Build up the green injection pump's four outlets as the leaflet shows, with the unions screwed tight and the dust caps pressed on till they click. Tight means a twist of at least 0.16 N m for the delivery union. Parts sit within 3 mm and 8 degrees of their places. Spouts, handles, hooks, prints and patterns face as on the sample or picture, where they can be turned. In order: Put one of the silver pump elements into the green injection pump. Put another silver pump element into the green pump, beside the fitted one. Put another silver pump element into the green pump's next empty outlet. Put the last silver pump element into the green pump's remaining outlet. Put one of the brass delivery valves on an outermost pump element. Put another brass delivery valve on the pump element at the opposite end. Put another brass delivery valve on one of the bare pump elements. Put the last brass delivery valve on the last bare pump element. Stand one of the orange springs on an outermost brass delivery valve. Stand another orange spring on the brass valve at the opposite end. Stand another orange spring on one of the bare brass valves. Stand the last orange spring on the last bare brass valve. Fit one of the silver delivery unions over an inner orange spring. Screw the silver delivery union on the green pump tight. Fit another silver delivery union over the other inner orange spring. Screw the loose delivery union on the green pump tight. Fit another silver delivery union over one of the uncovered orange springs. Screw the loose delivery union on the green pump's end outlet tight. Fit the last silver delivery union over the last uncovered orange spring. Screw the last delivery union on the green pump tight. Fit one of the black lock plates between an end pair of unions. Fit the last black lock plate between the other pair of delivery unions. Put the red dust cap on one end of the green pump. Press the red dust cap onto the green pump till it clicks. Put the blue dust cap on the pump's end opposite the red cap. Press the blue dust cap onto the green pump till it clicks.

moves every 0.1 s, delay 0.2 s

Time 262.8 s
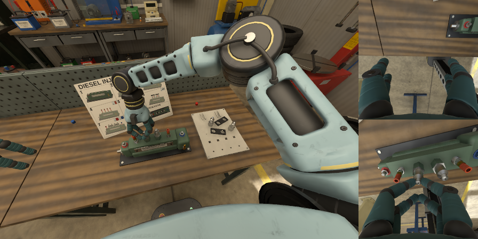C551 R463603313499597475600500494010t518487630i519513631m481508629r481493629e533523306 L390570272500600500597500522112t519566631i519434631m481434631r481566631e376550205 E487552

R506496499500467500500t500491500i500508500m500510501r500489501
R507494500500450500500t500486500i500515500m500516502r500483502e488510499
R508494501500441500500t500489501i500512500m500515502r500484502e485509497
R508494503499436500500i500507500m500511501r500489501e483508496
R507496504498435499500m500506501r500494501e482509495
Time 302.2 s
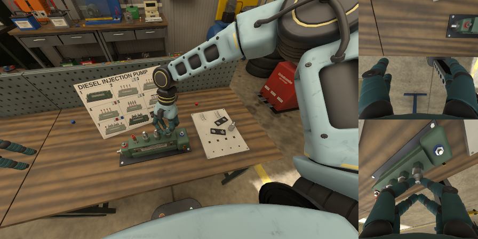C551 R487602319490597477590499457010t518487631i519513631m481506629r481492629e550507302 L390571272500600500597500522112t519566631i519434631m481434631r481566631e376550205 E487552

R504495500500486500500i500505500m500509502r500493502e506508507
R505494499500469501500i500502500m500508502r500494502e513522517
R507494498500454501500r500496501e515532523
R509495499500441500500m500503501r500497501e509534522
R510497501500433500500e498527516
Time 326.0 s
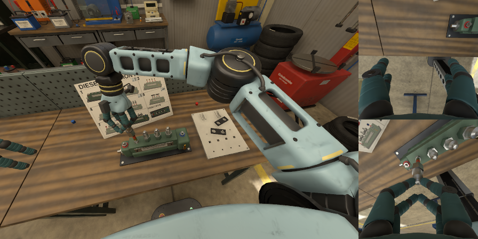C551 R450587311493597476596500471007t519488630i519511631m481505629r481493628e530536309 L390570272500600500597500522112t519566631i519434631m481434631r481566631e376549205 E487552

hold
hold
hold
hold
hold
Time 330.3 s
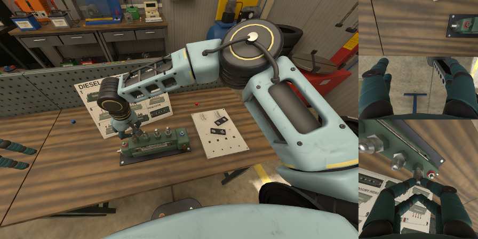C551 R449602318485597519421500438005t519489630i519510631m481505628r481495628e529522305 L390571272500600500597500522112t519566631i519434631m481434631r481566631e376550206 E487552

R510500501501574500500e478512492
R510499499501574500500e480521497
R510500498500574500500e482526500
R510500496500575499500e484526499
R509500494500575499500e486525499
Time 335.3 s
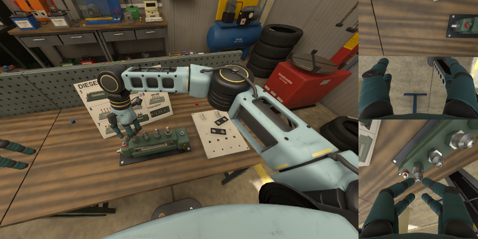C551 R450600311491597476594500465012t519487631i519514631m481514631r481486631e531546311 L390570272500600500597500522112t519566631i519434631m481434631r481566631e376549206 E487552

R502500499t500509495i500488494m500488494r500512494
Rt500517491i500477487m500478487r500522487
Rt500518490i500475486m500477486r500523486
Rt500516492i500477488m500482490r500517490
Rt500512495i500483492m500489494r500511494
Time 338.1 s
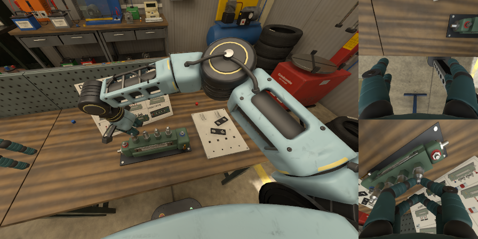C551 R454602318512597521412500548005t519490630i519511630m481505628r481495628e522531304 L390570272500600500597500522112t519566631i519434631m481434631r481566631e376549206 E487552

R506499492501574500500
R505499491501574500500
R503499491500574500500
R501499491500574500500t500517492i500475486m500481489r500519489e498508500
R500499491500575500500e500503502
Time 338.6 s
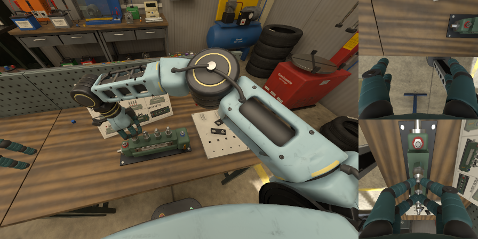C551 R456602315525597501499500600005t518490631i519511630m481505628r481495628e517534301 L390570272500600500597500522112t519566631i519434631m481434631r481566631e377549206 E487552

R498499492500575500500
R496499493500575500500
R495499494500572500500t500512494i500481490m500486492r500514492e515496509
R496499496499562501500t500504499i500493498m500495498r500505498e515493509
R497499497499548501500t500499500i500501500m500501500r500499500
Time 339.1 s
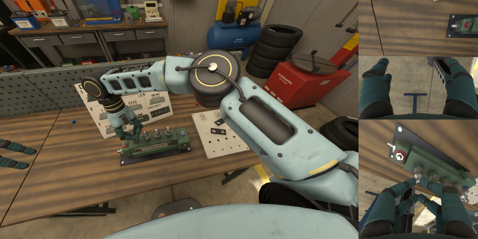C551 R454602311513597479587499550006t518489631i519511630m481505628r481495628e521534303 L390570272500600500597500522112t519566631i519434631m481434631r481566631e377549206 E487552

R499499498499530501500t500497500i500503500m500503500r500497500
R500499498500513500500t500496500i500505500m500505500r500495500
R502497499500495500500t501494499i500508500m500508501r500492501
R504495500500478500500i500505501m500509502r500492502
R506494501500458500500t500497500m500507502r500493502
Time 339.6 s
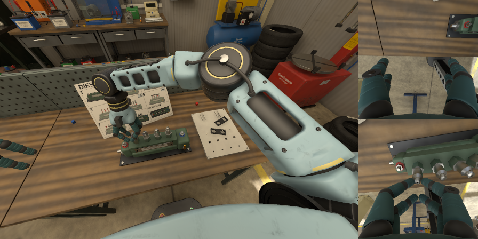C551 R453602310503597476599500511016t518484631i519516630m481510629r481489629e524532305 L390571272500600500597500522112t519566631i519434631m481434631r481566631e376550205 E487552

R507494502500442500500m500505501e483507490
R508495503500432500500t500500501m500503501r500497501e482506489
R508497504500428500500e483501489
R507498506500427500500e489500492
R505499508500426500500e494497494
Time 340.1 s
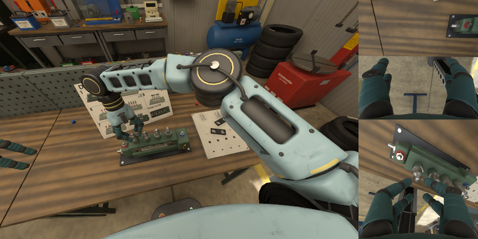C551 R455600312519597485563500578022t518481631i519519631m481518631r481482631e519534302 L390570272500600500597500522112t519566631i519434631m481434631r481566631e376549205 E487552

R503499508500426500500e497496497
R501500508500426500500e502494500
R499499507500426500500e506493503
R498499507500426500500e510493506
R496499506500426500500e514494508
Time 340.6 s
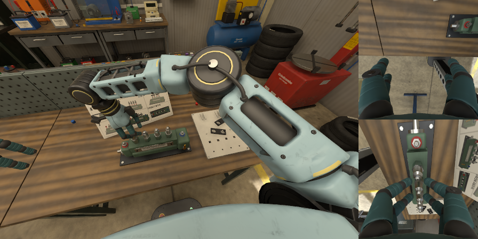C551 R456600316522597510462500593022t519481631i519519631m481518631r481482631e519532301 L390570272500600500597500522112t519566631i519434631m481434631r481566631e376549205 E487552

R495499505500426500500e518495510
R494499503500426500500e519497511
R493499501500427500500e521499512
R492499499500427500500e523504513
R493500497500426500500e523506513
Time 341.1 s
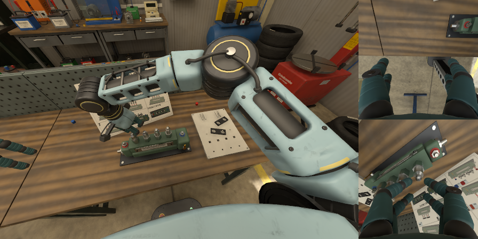C551 R453600319503597524401500512022t519481631i519519631m481518631r481482631e526529305 L390570272500600500597500522112t519566631i519434631m481434631r481566631e376549205 E487552

R493500496500426500500e522511513
R494499495500426501500e521512512
R495499493500426501500
R497499491500426501500
R499499491501426501500
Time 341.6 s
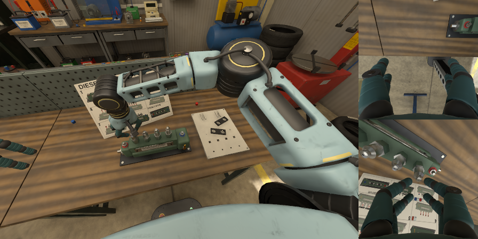C551 R449600317480597514441500419022t519481631i519519631m481518631r481482631e535533311 L390570272500600500597500522112t519566631i519434631m481434631r481566631e376549205 E487552

R500500491501426501500e503521505
R502500491500426501500e497519502
R504500490500426500500e491518499
R506500491500426501500e487516497
R507501492500428501500t500506500i500494500m500495500r500505500e482515495
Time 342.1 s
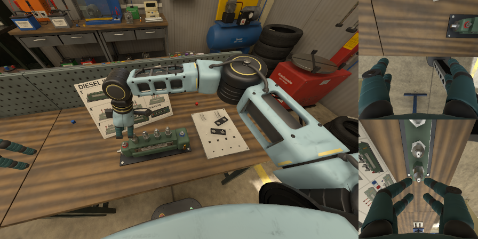C551 R448600313478597490542500409022t519481631i519519631m481518631r481482631e537542313 L390570272500600500597500522112t519566631i519434631m481434631r481566631e376550205 E487552

R507504494500438501500e481512494
R506506495500452501500t500506500i500494500m500495500r500505500e484508494
R505507497500470500500t500505500i500494500m500495500r500505500e489505495
Rt500504498i500495498m500496498r500504498e492505497
Rt500512495i500483492m500484493r500516493
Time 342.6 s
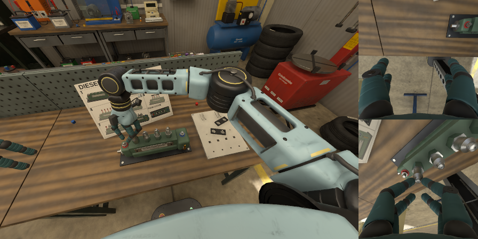C551 R451602311492597476595500468010t519487632i519513631m481513631r481487631e531546311 L390570272500600500597500522112t519566631i519434631m481434631r481566631e376550205 E487552

R502500499t500519490i500473484m500474485r500525485
Rt500519490i500472483m500476486r500523486
Rt500519490
Ri500473484r500520488
Ri500472483r500521487
Rt500519490m500479487
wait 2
R501499500500511500500
R499499501500524500500
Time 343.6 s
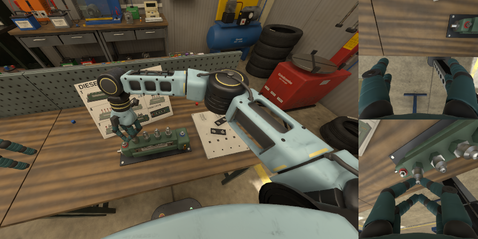C551 R451602311494597476596500472005t518489630i519511630m481505628r481495628e530547311 L390571272500600500597500522112t519566631i519434631m481434631r481566631e377550205 E487552

R498499502500543500500e512494505
R496499504500558500500
R497499506500568500500
R497499507500573500500e513484503
R499499508500574501500e509480501
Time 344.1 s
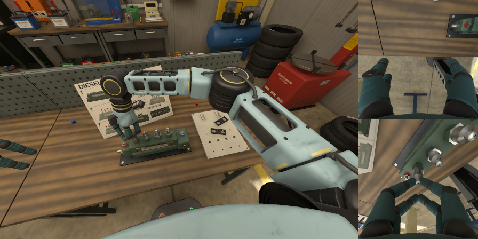C551 R449602312483597482571499430005t518489630i519511630m481505628r481495628e536545313 L390570272500600500597500522112t519566631i519434631m481434631r481566631e377549205 E487552

R500499508501575501500e502478498
R503499508500574500500e495477495
R504499508500574500500
R506499508500574500500
R508499507501575500500i500471483
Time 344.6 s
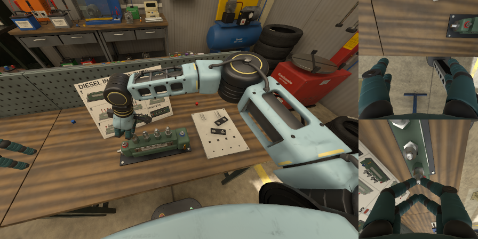C551 R448602316477597506474500403005t518490630i519511630m481505628r481495628e537536312 L390570272500600500597500522112t519566631i519434631m481434631r481566631e376549206 E487552

R509499505501575500500e478486487
R510499504501574500500e475489486
R511499502501574500500e474494486
R511499500501574500500e475498486
R511499498501574500500i500470482r500522487e475501486
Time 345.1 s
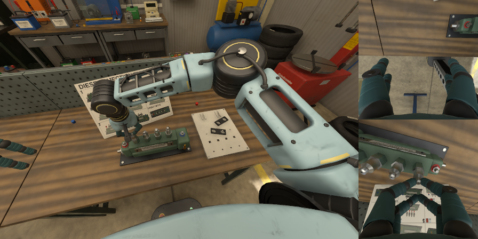C551 R451602319494597524403500476005t518490630i519511631m481505628r481495628e528531307 L390570272500600500597500522112t519566631i519434631m481434631r481566631e377549206 E487552

R510499496501574500500e477505487
R509499494500574500500e478507488
R508499493500574500500e482509490
R506499492500574500500e485510492
R505499491500574500500e489510495
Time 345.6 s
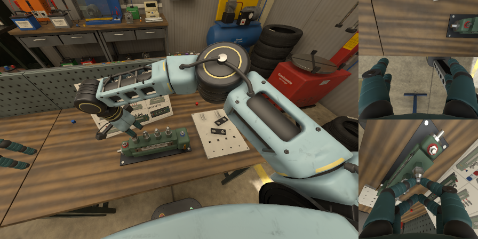C551 R455602318518597517432500573005t519490630i519511631m481505628r481495628e520532302 L390570272500600500597500522112t519566631i519434631m481434631r481566631e377549206 E487552

R503499491500574500500e493509497
R501499490500574500500e497507500
R499499491500574500500e502505503
R498499492500574500500e507504507
R496499493500574500500e511500508
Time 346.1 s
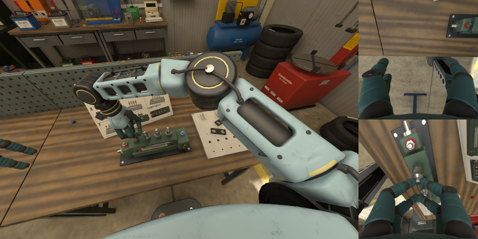C551 R456602313524597493530500595005t519489630i519511630m481505628r481495628e518535302 L390570272500600500597500522112t519566631i519434631m481434631r481566631e377549206 E487552

R495499494500573500500t500515494i500478488m500483491r500516491e515496509
R495499496500562500500t500505498i500492497m500494497r500506497e515495508
R496499497499549501500t500499500i500501500m500501500r500499500e513494507
R498499498499530501500t500497500i500503500m500503500r500497500
R500499499499513501500t500496500i500505500m500505500r500495500
